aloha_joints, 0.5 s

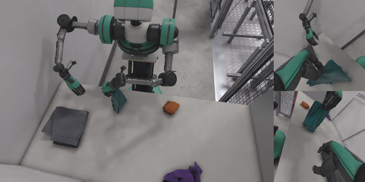R joints 32 100 -48 107 130 -49 -67, 381 -389 977, 0 1 -100, 53 85 1, 48, tips 15 16 124, 21 78 125, 4 78 125, -12 79 122, -27 81 109. L joints 61 8 -51 94 72 -88 -24, 407 -114 1067, 0 1 -100, 6 100 1, 0, tips 16 -35 124, 21 -49 125, 7 -50 126, -12 -47 122, -27 -49 110. Torso joints 324. Base. Camera 855 219 1950, -47 -16 -87, -20 98 -8
[1.067, 0.142, -0.885, 1.643, 1.259, -1.538, -0.418, 0.00, 0.016, -0.035, 0.124, 0.021, -0.049, 0.125, 0.007, -0.050, 0.126, -0.012, -0.047, 0.122, -0.027, -0.049, 0.110, 0.566, 1.744, -0.840, 1.868, 2.269, -0.860, -1.176, 0.50, 0.015, 0.016, 0.124, 0.021, 0.078, 0.125, 0.004, 0.078, 0.125, -0.012, 0.079, 0.122, -0.027, 0.081, 0.109, 0.324, 0.000, 0.000, 0.000]

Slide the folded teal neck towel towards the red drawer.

[1.210, 0.199, -0.881, 1.644, 1.375, -1.554, -0.326, 0.00, 0.020, -0.074, 0.104, 0.018, -0.027, 0.113, 0.005, -0.037, 0.119, -0.012, -0.047, 0.122, -0.028, -0.049, 0.110, 0.567, 1.745, -0.840, 1.869, 2.269, -0.859, -1.176, 0.50, 0.015, 0.015, 0.124, 0.021, 0.079, 0.125, 0.004, 0.078, 0.125, -0.012, 0.078, 0.122, -0.027, 0.081, 0.109, 0.324, 0.000, 0.000, 0.000]
